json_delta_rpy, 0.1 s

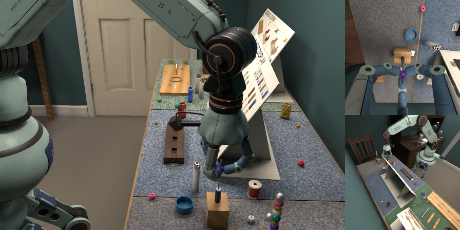R 386 -438 127, 0 0 -100, 78 63 0, 12, tips 0 -13 132, 12 7 132, -12 7 132. Base. Camera 112 -912 548, 30 83 -47, 94 -34 0

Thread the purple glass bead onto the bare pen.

{"arm": {"position": {"x": 0.2, "y": -0.2, "z": -10.8}, "grip": 0.00}}
